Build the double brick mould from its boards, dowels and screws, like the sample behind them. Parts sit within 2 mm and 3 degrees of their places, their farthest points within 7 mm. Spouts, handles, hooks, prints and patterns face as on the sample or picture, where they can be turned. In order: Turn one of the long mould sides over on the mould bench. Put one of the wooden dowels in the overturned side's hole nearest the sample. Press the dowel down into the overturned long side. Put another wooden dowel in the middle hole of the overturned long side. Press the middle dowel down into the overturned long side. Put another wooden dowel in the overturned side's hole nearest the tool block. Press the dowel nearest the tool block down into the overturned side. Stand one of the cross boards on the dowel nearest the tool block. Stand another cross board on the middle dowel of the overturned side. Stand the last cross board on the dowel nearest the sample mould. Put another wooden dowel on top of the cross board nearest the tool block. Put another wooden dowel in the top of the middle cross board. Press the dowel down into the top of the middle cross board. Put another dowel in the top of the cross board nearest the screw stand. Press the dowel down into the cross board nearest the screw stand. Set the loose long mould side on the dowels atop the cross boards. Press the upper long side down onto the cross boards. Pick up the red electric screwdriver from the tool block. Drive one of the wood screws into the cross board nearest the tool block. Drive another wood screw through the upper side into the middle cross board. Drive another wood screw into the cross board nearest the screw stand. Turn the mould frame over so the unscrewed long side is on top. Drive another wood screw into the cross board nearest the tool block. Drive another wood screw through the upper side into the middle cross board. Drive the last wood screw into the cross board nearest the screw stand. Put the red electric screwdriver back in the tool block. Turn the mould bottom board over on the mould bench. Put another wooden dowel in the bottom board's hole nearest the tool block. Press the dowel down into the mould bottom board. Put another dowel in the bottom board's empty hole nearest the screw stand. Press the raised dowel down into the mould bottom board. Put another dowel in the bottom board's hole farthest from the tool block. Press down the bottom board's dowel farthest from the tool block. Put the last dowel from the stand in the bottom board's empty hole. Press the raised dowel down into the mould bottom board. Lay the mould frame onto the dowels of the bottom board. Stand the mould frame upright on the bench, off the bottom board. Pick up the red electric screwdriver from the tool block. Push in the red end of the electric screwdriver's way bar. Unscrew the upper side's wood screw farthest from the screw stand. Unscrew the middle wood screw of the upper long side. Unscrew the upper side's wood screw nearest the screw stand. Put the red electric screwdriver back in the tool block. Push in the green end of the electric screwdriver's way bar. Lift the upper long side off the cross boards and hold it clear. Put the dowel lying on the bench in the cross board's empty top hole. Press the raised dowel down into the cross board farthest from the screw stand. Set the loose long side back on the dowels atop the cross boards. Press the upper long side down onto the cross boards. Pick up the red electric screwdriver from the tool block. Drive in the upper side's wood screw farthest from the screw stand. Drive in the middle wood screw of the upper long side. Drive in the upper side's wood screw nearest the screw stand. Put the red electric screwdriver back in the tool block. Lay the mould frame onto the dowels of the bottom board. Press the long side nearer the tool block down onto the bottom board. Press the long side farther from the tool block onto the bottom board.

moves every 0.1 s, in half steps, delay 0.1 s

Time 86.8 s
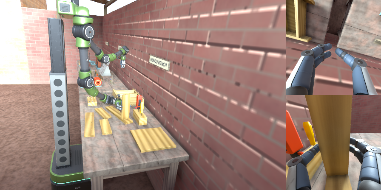C519 R473656621559499419419501441068t500460645i512544646m488545646e393599599 L443605830500600500450501587009t500513645i512488647m488488646e398572751

R498512498502500502500
R498502498
R498492498
R498490498
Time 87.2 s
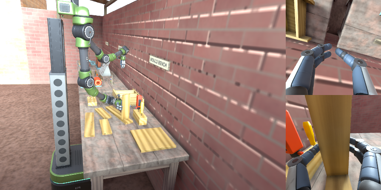C519 R473655621559499419419501441068t500460645i512544646m488545646e393599600 L443605830500600500450501587009t500513645i512488647m488488646e398572751

R498492500
hold
hold
hold
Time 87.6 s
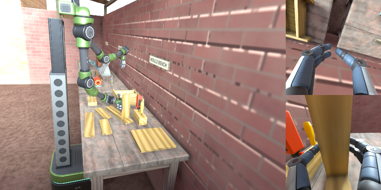C519 R473655621559500419419501441068t500459645i512544646m488544646e392600598 L443605830500600500450501587009t500513645i512488647m488488646e398572751

hold
hold
Rt500525495i500479498m500479498 L493514454500510500500t500506500i500494499m500494500
Rt500506499i500495500m500495500 L487528413500520498500t500514500i500486499m500485500
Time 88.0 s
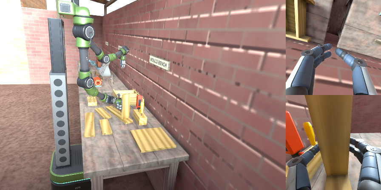C519 R473655621559500419419501441068t500459645i512544646m488544646e392600598 L443605830500600500450501587009t500514645i512488647m488488646e397572751

Rt500499500i500501500m500501500 L481542379500528496500t500522500i500478500m500478500
R496498498t500498500i500502500m500502500 L480542371500528496500t500526500i500473500m500473500
R490498507t500497500i500503500m500503500 L480544369500528496500t500528500i500471500m500471500
R483500519t500494500i500505500m500505500 L480544371498530496500t500521500i500478500m500478500
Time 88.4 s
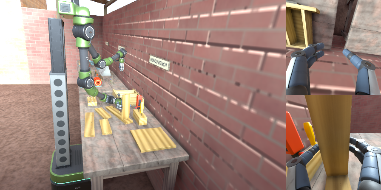C519 R473654621559499419419501441073t500456645i512546646m488547646e392600598 L440612810502600500464501593056t500537646i512465647m488465647e390584738

R474500532t500486500i500510500m500510500 L481546373498530496500
R472498534500502500500i500507500m500507500 L483546375498530498500
R484484509504510496500t500492501 L483546373498528498500
R502470474507518490500 L483544373498528496500
